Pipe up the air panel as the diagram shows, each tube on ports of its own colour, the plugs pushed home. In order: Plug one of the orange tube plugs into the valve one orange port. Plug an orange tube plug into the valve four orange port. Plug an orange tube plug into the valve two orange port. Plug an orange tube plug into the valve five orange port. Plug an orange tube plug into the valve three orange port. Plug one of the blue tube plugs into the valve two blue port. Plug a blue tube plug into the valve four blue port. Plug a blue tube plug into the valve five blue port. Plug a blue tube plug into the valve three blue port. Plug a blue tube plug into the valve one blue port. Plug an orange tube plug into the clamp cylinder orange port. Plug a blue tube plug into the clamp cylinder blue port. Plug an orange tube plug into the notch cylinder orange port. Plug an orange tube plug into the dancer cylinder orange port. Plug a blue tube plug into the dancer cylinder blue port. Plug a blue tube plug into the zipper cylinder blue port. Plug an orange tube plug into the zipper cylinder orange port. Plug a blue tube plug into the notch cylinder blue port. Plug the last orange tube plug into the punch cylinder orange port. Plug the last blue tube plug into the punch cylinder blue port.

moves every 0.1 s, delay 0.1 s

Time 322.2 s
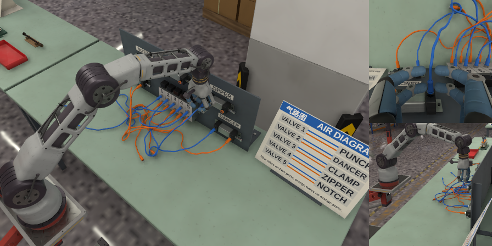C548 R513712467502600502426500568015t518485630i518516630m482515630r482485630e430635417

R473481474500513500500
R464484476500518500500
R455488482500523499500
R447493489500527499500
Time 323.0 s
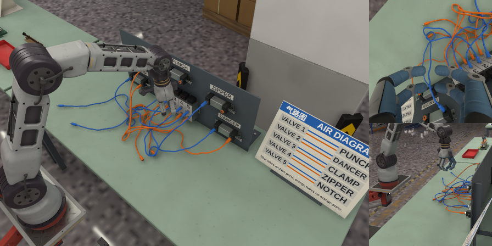C548 R477704455506600501482500598015t518485630i518516630m482515630r482485630e400610404

R465537499500531499500
R475550500499530499500
R481556499499529499500
R486552499500525499500
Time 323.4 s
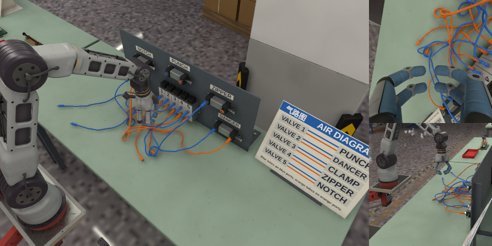C548 R460723455508600497534500594015t518485630i518516630m482515630r482485630e395609406

R489542500500520499500
R492529500500514500500
R496515500500507500500
R499506500500503500500
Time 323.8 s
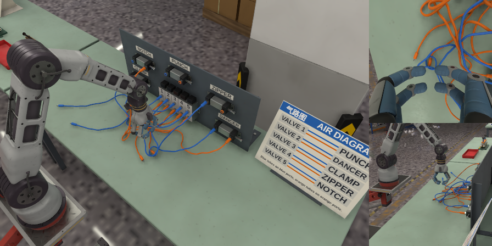C548 R456738455508600495556500583015t518485630i518516630m482515630r482485630e399612411

hold
hold
hold
R503501494500501500500t500497500i500502500m500503500r500497500
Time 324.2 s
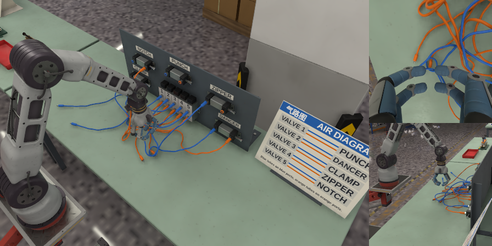C548 R455740455507600495558500581015t518485630i518516630m482515630r482485630e400613412

R507504487500503500500
R514507477500505500500i500502500
R519509469500507500500
R522510465500508500500
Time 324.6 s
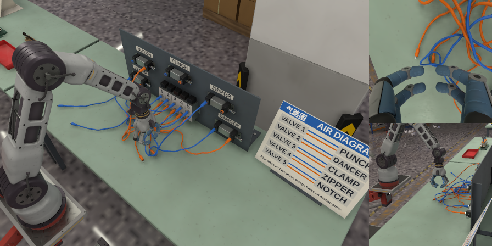C548 R461742445507600494564500577020t518482630i518517631m482518630r482482630e403613408

R521512466500507500500
R516520474500505500500
R510528484500504499500
R504537492
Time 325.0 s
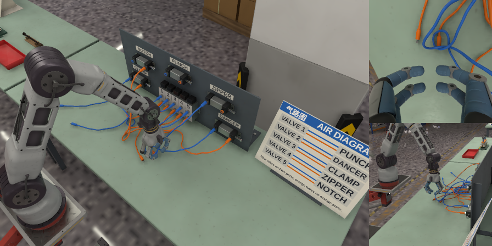C548 R467749435506600494570500571020t518482630i518518631m482518630r482482630e409615406

R501540498
R501537503
R501530505
R503519510500500500500
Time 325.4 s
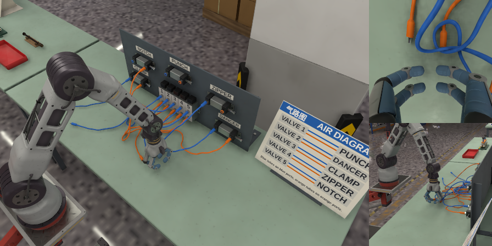C548 R468765434506600494571500571020t518482630i518518631m482518630r482482630e419623411

R505509514
R504504515
R502504514
R498502512
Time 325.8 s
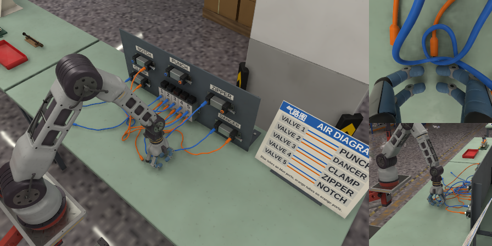C548 R470770441506600494571500571020t518482630i518518630m482518630r482482630e423628416

R494501509
R492501508
R492501508i500501500
R491500508
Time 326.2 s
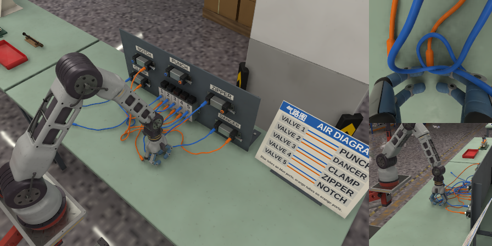C548 R467770444506600494571500571020t518482630i518518630m482518630r482482630e421628419

R491500509
R490500509
R490500509
R491500509
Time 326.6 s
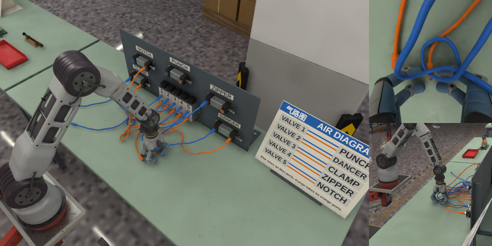C548 R463770448506600494571500570021t518482630i518519631m482518630r482482630e419628421

R491501510i500499500
R491500510
R491500509
R492501508
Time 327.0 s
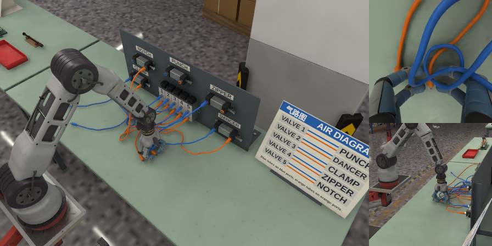C548 R459770452506600494571500570021t518481630i518518631m482518630r482482630e417628424

R494502506
R496502504
R498502502
hold
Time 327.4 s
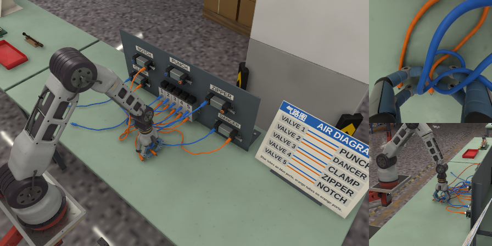C548 R457771454506600494571499570020t518482630i518518630m482518630r482482630e416628425

R500502500i500500501
hold
Rt500501501
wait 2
R500501500t500503501i500497501m500497500r500503500
Rt500504500i500496500m500495500r500505500
Rt500504500i500495500
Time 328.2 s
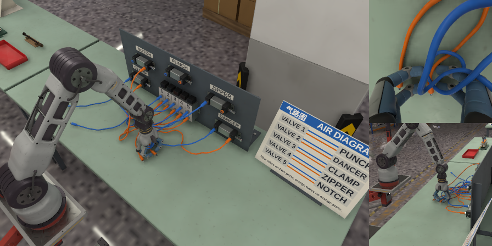C548 R457771454506600495571499570017t518484631i518517630m482517630r482483630e416628425

Rt500501499i500497499m500497499r500503499
R501501499t500505497i500491496m500492496r500508496
R502500498t500508496i500487493m500488493r500513493
R504499495t500508496
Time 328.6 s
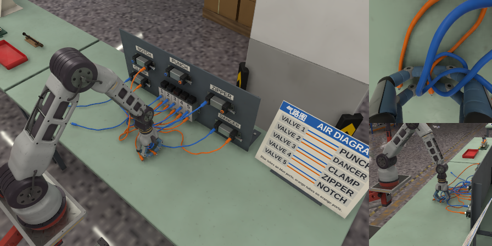C548 R458771454506600494571500570008t518487629i518512629m482512629r482488629e416628425

R507499493i500491496m500490495r500510495
R509499490t500503499i500494497m500491496r500508496
R510499489t500502500i500496499m500493498r500506498
R510499488t500501500i500498499m500495498r500505498
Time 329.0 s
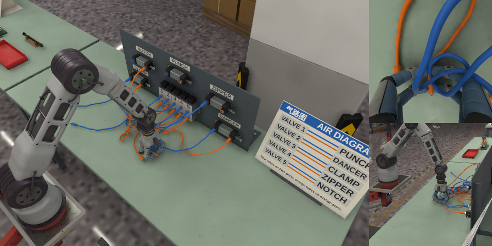C548 R461771450506600494571500571003t518490629i518509628m482512630r482488629e417628423

R510500488t500501500i500498500m500496499r500504499
R510500488t500501500i500499500m500497499r500503499
R510500488t500500501
R509500486500502500500i500500501m500498499r500502499
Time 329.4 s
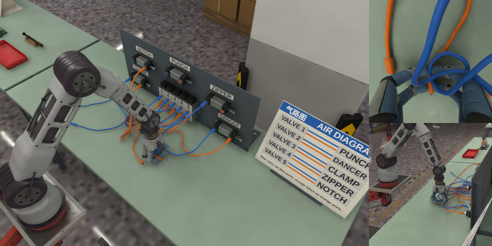C548 R465771445506600494571500571005t518489630i518510629m482512630r482488630e420628420

R508500484500504500500
R507500481500506500500r500502500
R505500479500507500500m500499500
R504500478500508500500
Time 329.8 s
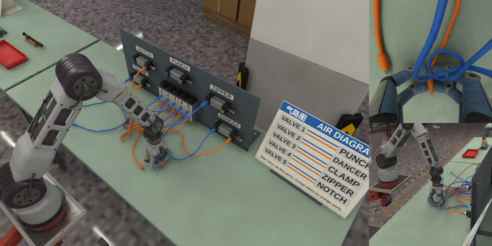C548 R468771438506600494575500566006t518489631i518511630m482512631r482488631e422628416

R504501477500508500500i500499500
R505502478500508500500
R504502483500507500500t500498500i500502500m500500499r500499499
R502502490r500498500
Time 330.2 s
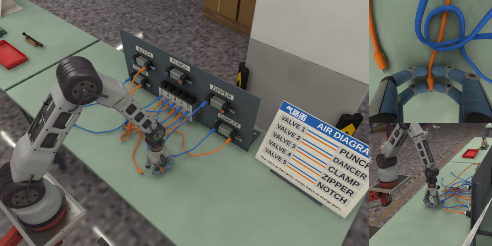C548 R470771429505600493583499556005t518489630i518510630m482512631r482489631e424627411

R500503495t500497501
hold
Ri500501501
hold
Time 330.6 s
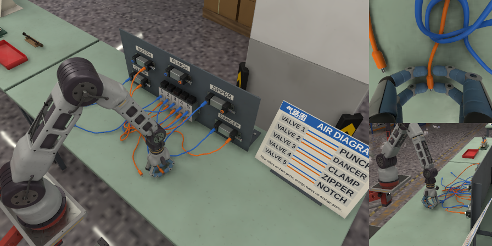C548 R470771427505600493584499555008t518488630i518512630m482513630r482487631e425627409

Ri500502501m500500501
Rr500501500
hold
Rt500498502
hold
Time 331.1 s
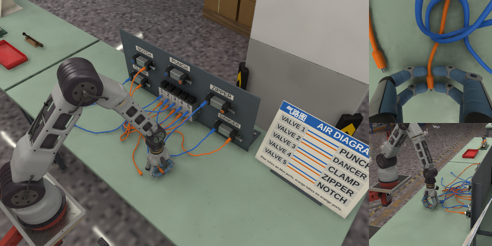C548 R470771427505600493584499555009t518488630i518512630m482514631r482487631e425627409

Rt500497502i500503502r500499500
R500501500t500494502i500506502m500502500r500496500
R500500500t500493502m500503500
R499500502i500506501m500503499r500498500
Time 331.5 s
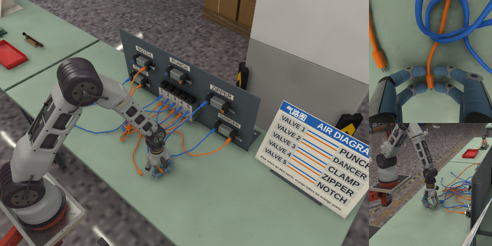C548 R470771427505600493584499555013t518485630i518514631m482514631r482485631e425627409

R497500505t500496501m500501499
R495500506
R495501506t500499501
R497502505
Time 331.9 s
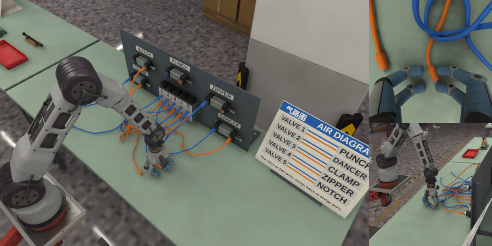C548 R469771429505600493584500555022t518481631i518519631m482516630r482484631e424626410

R499503502i500501500
Rt500503499i500497499m500497499r500503499
Rt500505498i500493497m500494497r500507497
Rt500506497i500491496m500492496r500508496
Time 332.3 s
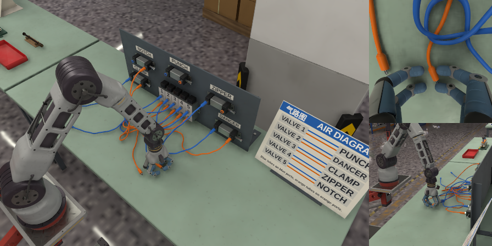C548 R468771429505600493584500555019t518483630i518518630m482515630r482485630e424627411

Ri500494497m500495497r500505497
R500501501t500498502i500503502m500505503r500495502
Ri500504503
Rt500497503i500504503
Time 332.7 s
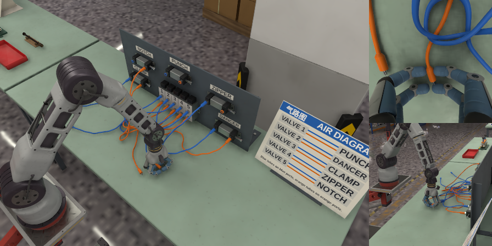C548 R468771429505600493584500555012t518486629i518514629m482512629r482489628e424627411

Rt500497503i500504503
Rt500497503m500501500
Rt500502502i500500502m500497500r500502501
R500501499t500504501i500496501m500495500r500505500
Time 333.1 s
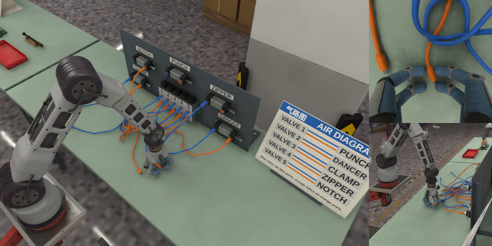C548 R468771429505600493584499555014t518485630i518515630m482516631r482485630e424627411

Rm500495500
Rt500499500i500499500m500495500r500505500
Ri500501500m500495500r500505500
Rm500495500r500505500
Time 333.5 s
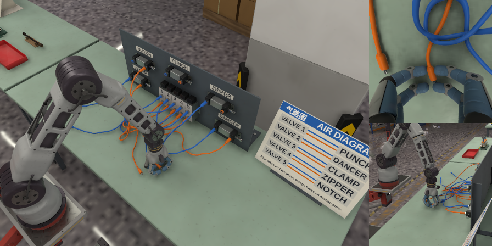C548 R469771429505600494584499555011t518487630i518514630m482510631r482490631e424627411

R499501500m500495500r500505500
Rt500502499i500496499m500497498r500503498
Rt500506497i500491496m500492494r500507495
Rt500509495i500486492m500488490r500511491
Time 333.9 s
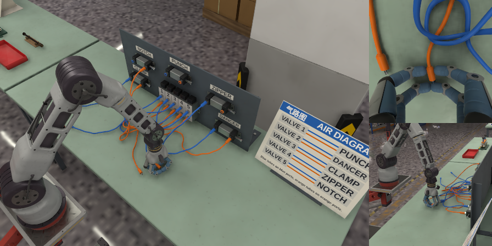C548 R468771429505600493584499555011t518487630i518513630m482507631r482494630e424627411

Rr500511492
R502500499t500509496i500487493m500487492r500512493
R504499497t500507497i500490495m500490495r500509495
R506498492t500504499i500494498m500494498r500505498
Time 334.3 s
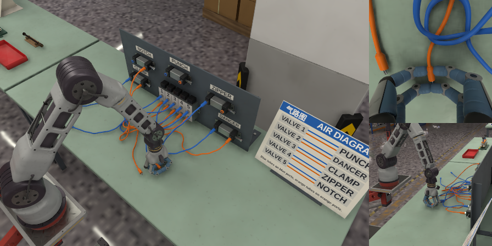C548 R469771429505600493584500555007t518489629i518512629m482506629r482495628e424627411

R509498488t500503499i500494498m500495498r500504499
R513499485
R515500483t500504498r500505498
R515500481
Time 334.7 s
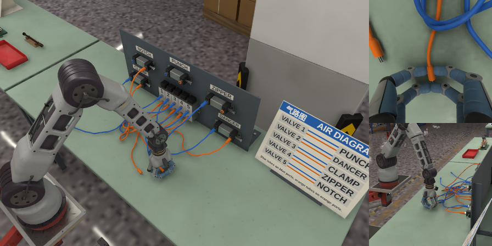C548 R473771424505600493584500555008t518488630i518512630m482506630r482494630e426627408

R515500481
R515500482
R514500482
R514499483
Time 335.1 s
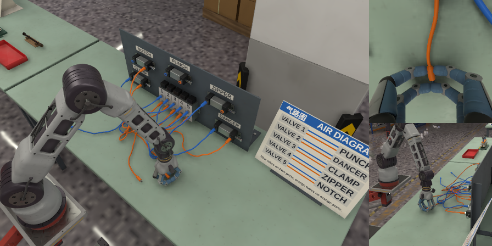C548 R480771414505600493584500555008t518488630i518512630m482506630r482494630e430628401

R511500488
R502501498
R494501506
R490500511
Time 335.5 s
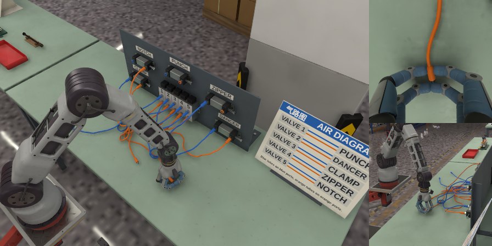C548 R482771412505600493584500555008t518488630i518512630m482506630r482494630e431629400

R490501512
R493501510
R496500506t500505497i500493496m500494496r500506496
Ri500491496m500492496r500507496
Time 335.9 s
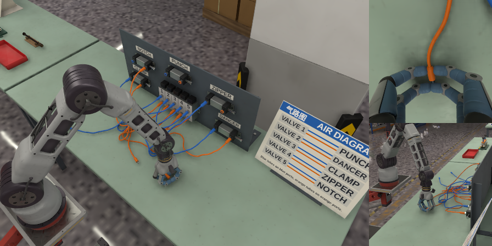C548 R479771416505600493584500555008t518488630i518512630m482506630r482494630e429628403

Rt500506496i500490495m500491495r500508495
Rt500504497i500493496m500494496r500506497
Rt500504498i500494497m500495497r500505498
Rt500505497i500492496m500493496r500506496
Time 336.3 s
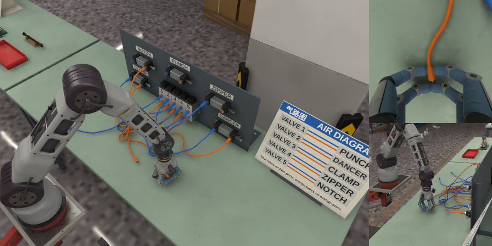C548 R479771417505600493584500555008t518488630i518512630m482506630r482494629e429628403

Rt500504498i500494497m500495497r500505497
Rt500503498i500496498m500497498r500503498
Rt500501500i500499500m500499500r500501500
Rt500499500i500501500m500501500r500499500
hold
Rt500499500i500501500m500501500r500499500
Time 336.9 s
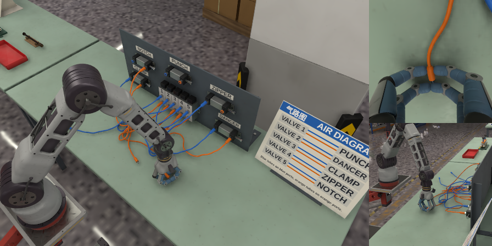C548 R479771417505600493584500555011t518487630i518513631m482507630r482493630e429628403

Rt500499500
Rt500496500i500504500m500503500r500497500
Rt500492501i500508500m500509500r500490500
Rt500493500i500509500m500510500
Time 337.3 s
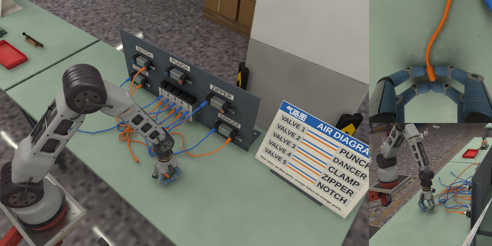C548 R479771417505600493584500555015t518484630i518515630m482509630r482491630e429628403

Ri500505500r500492501
Rt500497501i500501500
Rt500499500
Rt500501500m500501500
R500500500
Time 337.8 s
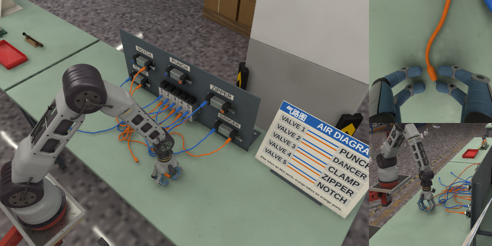C548 R479771417505600493584500555027t518478630i518521630m482518630r482482631e429628403

R499499500500499500500t500502500
R498499502500498500500
R497499504500498500500t500503499i500496498m500496498r500503498
R495500507500496500500t500501500i500500501m500501500r500499500
R494500509500495500500i500499500
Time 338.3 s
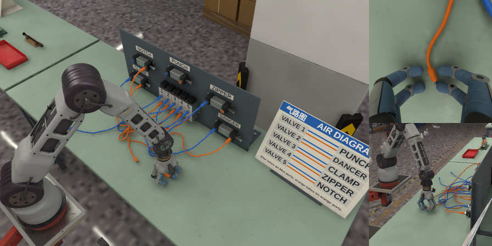C548 R478771418505600493582500557024t518481630i518520630m482518630r482482630e428628404

R493500509500494500500i500499501m500502501r500498501
R493500509500494500500
R495501508500495500500
R496502506500497500500
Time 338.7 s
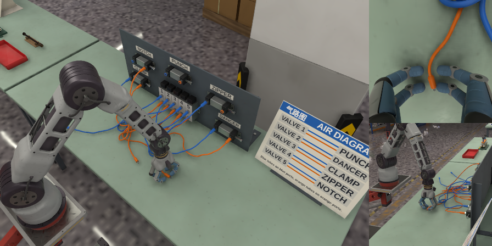C548 R475770422506600494577500563022t518481630i518519630m482519630r482482631e427627406

R498503503
hold
R500502500i500501501
Rt500500501
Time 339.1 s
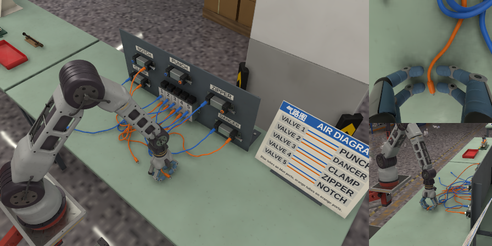C548 R474771423506600494576500566020t518481630i518518630m482519630r482482631e427627407

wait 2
Rt500502501i500499501m500498500r500502500
Rt500505501i500496501m500495500r500505500
hold
Ri500496501m500495500r500505500
Rt500502501i500496501m500495500r500504500
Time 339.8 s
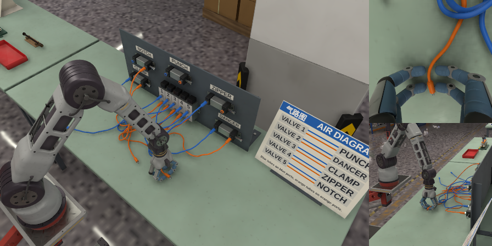C548 R474771423506600494575500566012t518486630i518514630m482515630r482486631e427627407

Rt500502500
Rt500498500i500499500m500499499
Rt500505497i500491495m500489494r500511494
Rt500510494i500484490m500482489r500518489
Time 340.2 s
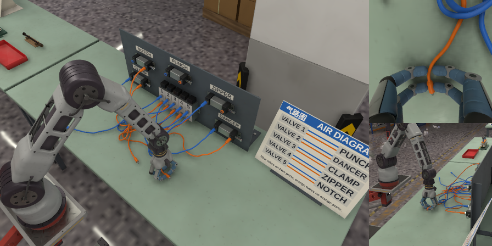C548 R474771423506600494575499566008t518488630i518511630m482513631r482487631e427627407

Rr500518489
Rt500506497i500491495m500485492r500514492
Rt500503499i500494498m500489495r500511495
Rt500508496i500488493m500482490r500517491
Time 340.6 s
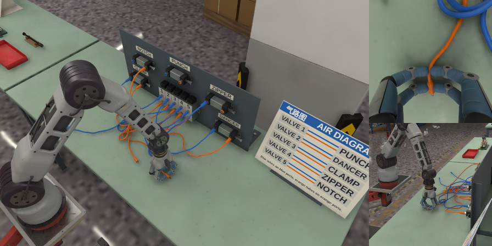C548 R474771423506600494576500566001t518490629i518507628m482512630r482489630e427627407

Rt500513492i500481487m500476484r500524484
R500499500m500475483
R500497500i500480486r500525483
R500489500t500513491m500475483
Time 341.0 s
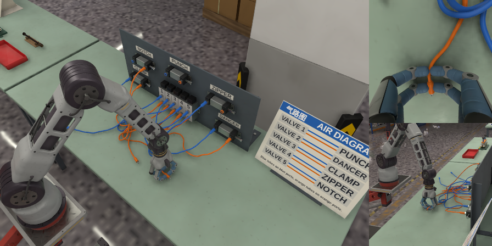C548 R474771423506600494576500566000t518491629i518507628m482511630r482489630e427627407

R500479500
R500477500
R500483500
R500490501m500475483
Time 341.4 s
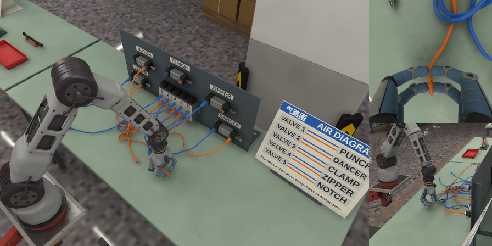C548 R474764423506600494576499566000t518491629i518507628m482511630r482489630e422623405

hold
hold
R502498499500498500500
R504494500500496500500
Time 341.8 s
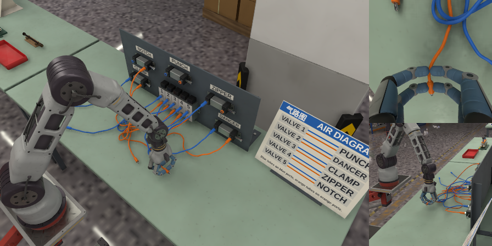C548 R474761423506600494575500566000t518491629i518507628m482511631r482489630e421622404

R509485500500491500500
R516475500500485500500
R524463500500478500500
R529454500500472501500t500514491
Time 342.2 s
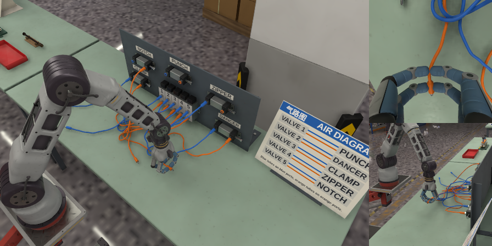C548 R479753423507600495562500578000t518491629i518507628m482511631r482489630e417619401

R532450501500469501500i500480486
R533450503500467500500
R533450507501465500500m500474482
R533450513501462500500t500514490i500479485r500526482
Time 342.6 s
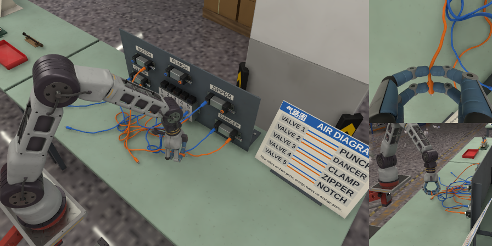C548 R493731424508600498519500598000t518491630i518507629m482511631r482489630e415616397

R533452520500460500500
R533457524500459500500
R533471526500462500500r500526482
R533485526500468500500
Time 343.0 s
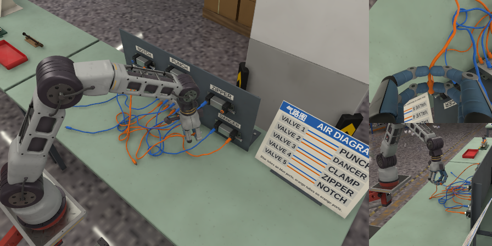C548 R508711433508600503461500592000t518491630i518507629m482511631r482489631e420620399

R531503527500477500500
R528514526500484500500
R524518524500490500500
R520514521500495499500
